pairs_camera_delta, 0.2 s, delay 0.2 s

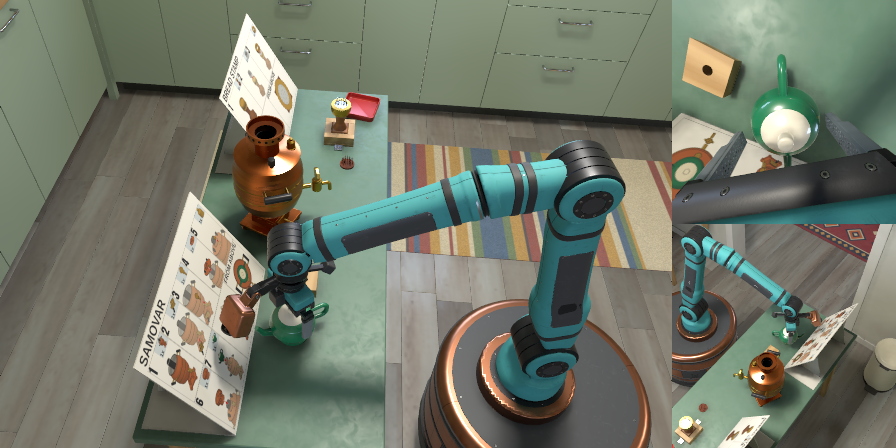R -98 197 1310, -4 66 75, 59 62 -52, 110. Base. Camera 1194, 4 -66 -75

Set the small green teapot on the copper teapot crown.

position x=-1 y=+19 z=+22 | base forward=+0 left=+0 turn_left=+0.0
